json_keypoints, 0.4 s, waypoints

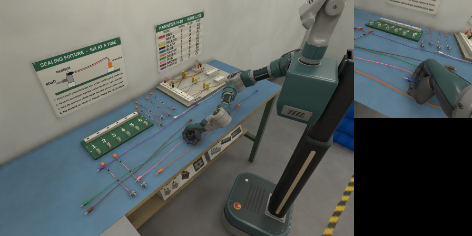R 437 236 797, 12 43 -89, 96 -27 0, 0, tips 18 35 106, 19 55 109, 7 44 69, -9 40 61, -20 39 55. Base. Camera 110 918 1608, 38 -66 -65, -87 -49 -1
{"arm": {"points": [422.0, 183.8, 904.5, 427.0, 238.7, 797.4, 446.2, 233.2, 797.4], "thumb": [17.9, 35.1, 106.4], "index": [18.8, 55.4, 108.6], "middle": [6.8, 44.1, 69.1], "ring": [-9.4, 39.8, 61.5], "little": [-20.4, 39.1, 55.3]}, "base": [0.0, 0.0, 0.000]}

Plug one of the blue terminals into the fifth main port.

{"arm": {"points": [431.8, 166.2, 964.4, 436.8, 221.3, 857.4, 456.0, 215.8, 857.4], "thumb": [19.2, 49.0, 98.6], "index": [21.4, 41.1, 99.4], "middle": [6.8, 44.1, 64.2], "ring": [-10.3, 40.2, 57.1], "little": [-20.6, 39.7, 52.2]}, "base": [0.0, -0.2, 0.000]}
